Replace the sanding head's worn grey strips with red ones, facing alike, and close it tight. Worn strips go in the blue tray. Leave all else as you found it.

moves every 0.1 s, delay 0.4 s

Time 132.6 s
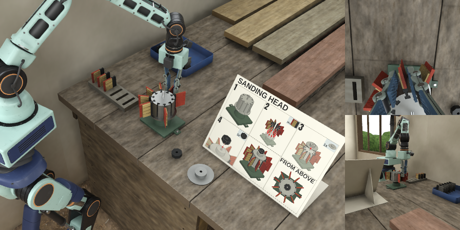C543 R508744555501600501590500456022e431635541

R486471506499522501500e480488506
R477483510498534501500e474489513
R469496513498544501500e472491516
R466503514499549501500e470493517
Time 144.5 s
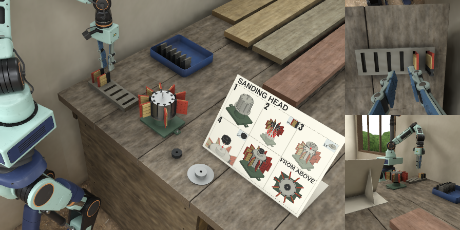C543 R439740585500600500417500556026e363635566

hold
hold
hold
R500508501e499506504
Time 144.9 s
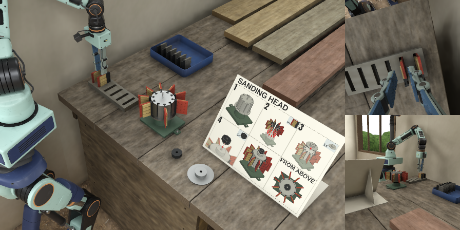C543 R433748589499600500428500569026e357641569

R500516501
R500524501500500499500
R500524502500500499474
R499519502
R499511503
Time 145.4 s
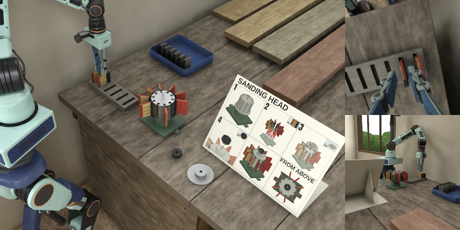C543 R433749589499600500428499569026e357642569

hold
hold
hold
hold
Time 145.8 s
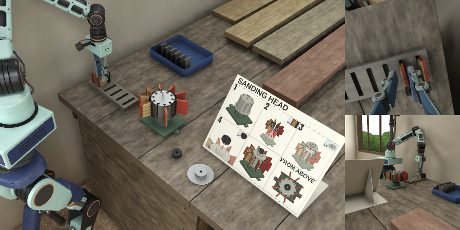C543 R433757589499600501428499569018e359646572

R499494502
R499483502
R498501503
hold
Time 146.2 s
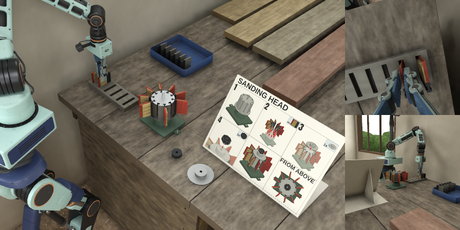C543 R433757589499600501428499569008e359646572

hold
hold
hold
hold
